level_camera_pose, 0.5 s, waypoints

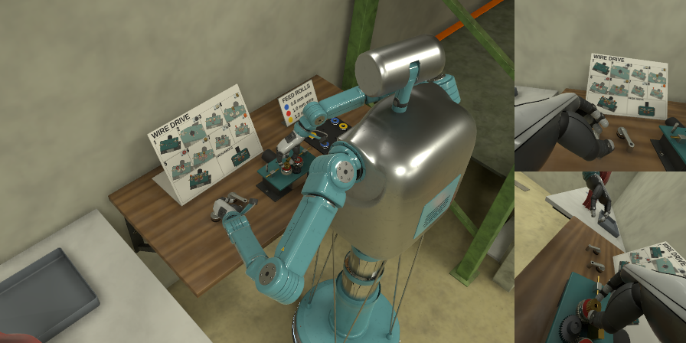R 110 1346 1294, 2 100 1, -94 2 -34, 8, tips 14 31 123, 15 65 125, 7 43 68. L -77 1304 1057, 34 67 66, 89 0 -46, 22, tips 15 -29 125, 24 -66 126, 6 -65 126. Base. Camera 1461, 0 73 68, 100 0 0
R527836574502600501406502466008t500500500i500500500m500500500 L481826514534567566589500454022t500500500i500500500m500500500 B500500500

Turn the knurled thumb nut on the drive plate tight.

R527836574501600500427500569000t502511497i502486495m500500496 L481826514535567566589500454022i500499500
